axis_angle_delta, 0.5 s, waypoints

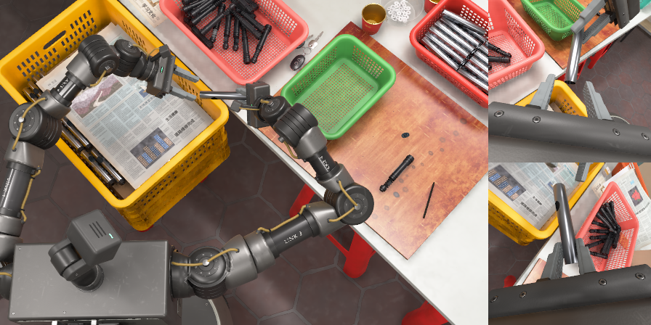R 559 -341 185, 58 48 -66, 75 0 66, 22. L 585 -210 192, -14 -79 -59, -99 13 6, 46. Camera -242 -405 1867, 34 3 -94, -1 -100 -4

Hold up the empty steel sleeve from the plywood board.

right position: -0.1 0.0 0.0; rotation: 0.94 -0.21 -0.25 0.1; gripper: 0.0
left position: -0.3 -1.1 -0.7
